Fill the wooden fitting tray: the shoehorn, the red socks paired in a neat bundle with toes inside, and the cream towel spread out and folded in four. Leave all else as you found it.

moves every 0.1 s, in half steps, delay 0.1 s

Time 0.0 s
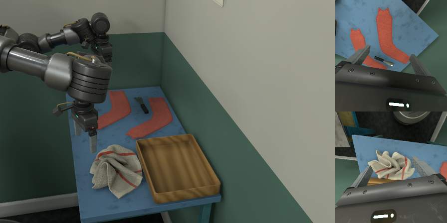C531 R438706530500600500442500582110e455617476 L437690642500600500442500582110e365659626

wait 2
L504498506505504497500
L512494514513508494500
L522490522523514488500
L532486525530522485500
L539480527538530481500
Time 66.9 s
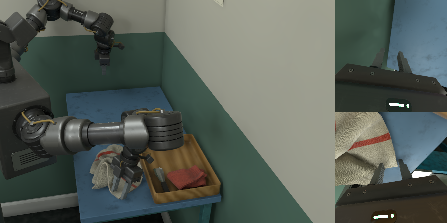C531 R468746511476596483570506429034e505650473 L432713694492595530517531406036e380628670

R490504508
R490504508
R493504507
R497504505
hold
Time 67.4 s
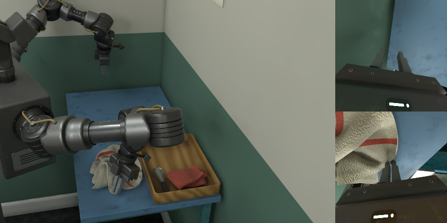C531 R466746513476596483570505429003e505649476 L432713694492595530517531406036e380628670

hold
hold
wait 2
R500484500499500502500e493474503 L512500463497504498504
R501462503e479428508 L524502425494506494500
R502436508499500502500e472424499 L532500400493508493500
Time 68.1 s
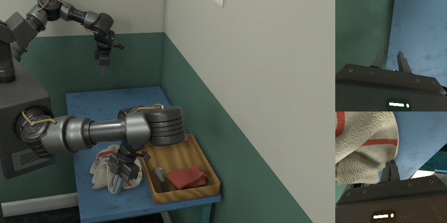C531 R466744513475595483570505429003e504643477 L433713689493596529516530406040e380627669

R503418514498500503500e477452483 L531500394493510493500
R503404521497500505500e479464480 L533500391491510492500
R506398525 L534502389491510492500
R502396527 L535504392491510492500e528492475
R495392530500502500500 L532502393491510492500e530492471
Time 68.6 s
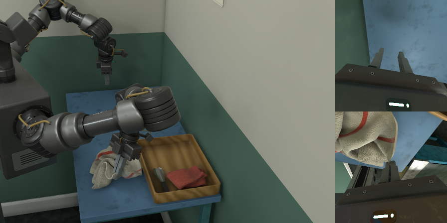C531 R467721518473595482570506429003e497629473 L442714662502597523509523403040e387625664

R493394531502502497500 L530502392491510492500e533494471
R491396530505500496500 L533502391491510492500e535498470
R488396530508500495500 L535502392491510492500e537500467
R487396532508500495500 L535504392491508492500e540502463
R487396532506500494500 L533506391491510492500
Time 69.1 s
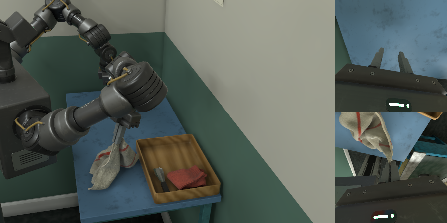C531 R465694526477596486570506429003e485614471 L451714634511598515502515401040e396625655

R487396532506502494500e443438504 L533508391491510492500
R488406530506502494500e440442505 L533512391489510491500
R491420525505500496500e449454506 L532514393489510491500
R495452516504500498500 L533518391491510492500
R499482506 L534518394491510492500
